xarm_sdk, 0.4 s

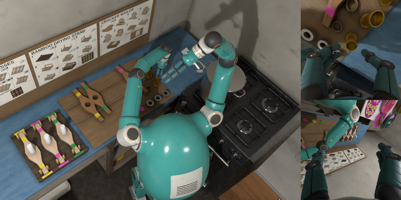R 181 37 636, 0 67 -75, -64 58 51, 126, tips 0 -75 146, 12 74 147, -12 74 147. L 543 -131 140, 0 0 -100, 85 -52 0, 50, tips 0 34 145, 12 -33 146, -12 -33 147. Base. Camera -487 497 1600, 48 -28 -83, -32 -94 13
right.set_servo_cartesian([181.4, 37.3, 635.8, 145.6, 25.3, -148.3])
right.set_gripper_position(850)
right.move_thumb(0.0, -74.9, 145.6)
right.move_index(11.5, 73.7, 146.7)
right.move_middle(-11.5, 73.7, 146.7)
left.set_servo_cartesian([542.7, -130.9, 139.5, -179.7, 0.0, 58.7])
left.set_gripper_position(337)
left.move_thumb(0.0, 34.2, 145.2)
left.move_index(11.5, -32.7, 146.2)
left.move_middle(-11.5, -33.0, 146.6)
base.move(0.0, 0.0, 0.0)

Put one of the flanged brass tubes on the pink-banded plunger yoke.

right.set_servo_cartesian([181.6, 37.0, 635.8, 145.6, 25.3, -148.3])
right.move_index(11.5, 73.6, 146.8)
right.move_middle(-11.5, 73.6, 146.8)
left.set_servo_cartesian([546.8, -131.4, 111.2, -179.8, -0.1, 58.6])
left.move_thumb(0.0, 34.5, 145.3)
left.move_index(11.5, -33.0, 146.2)
left.move_middle(-11.5, -33.3, 146.6)
base.move(0.0, -0.1, 0.0)
